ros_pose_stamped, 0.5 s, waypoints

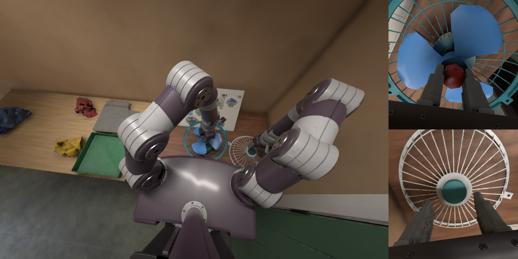R 302 -331 114, -1 0 -100, -1 100 0, 63. L 312 -23 166, 0 1 -100, -91 -42 0, 31. Base. Camera 3 7 867, 45 6 -89, 13 -99 0
right_pose: {position: {x: 0.3018, y: -0.3313, z: 0.1144}, orientation: {x: 0.004, y: -1.000, z: -0.001, w: 0.003}}
right_gripper: {position: 0.0630}
left_pose: {position: {x: 0.3120, y: -0.0235, z: 0.1662}, orientation: {x: -0.843, y: 0.537, z: 0.002, w: 0.002}}
left_gripper: {position: 0.0309}
base: {forward: 0.0000, left: 0.0000, turn_left: 0.000}

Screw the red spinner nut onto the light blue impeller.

right_pose: {position: {x: 0.3020, y: -0.3314, z: 0.1144}, orientation: {x: 0.004, y: -1.000, z: -0.001, w: 0.004}}
left_pose: {position: {x: 0.3129, y: -0.0239, z: 0.1624}, orientation: {x: -0.728, y: 0.685, z: 0.001, w: 0.003}}
left_gripper: {position: 0.0000}
base: {forward: 0.0001, left: 0.0000, turn_left: 0.000}
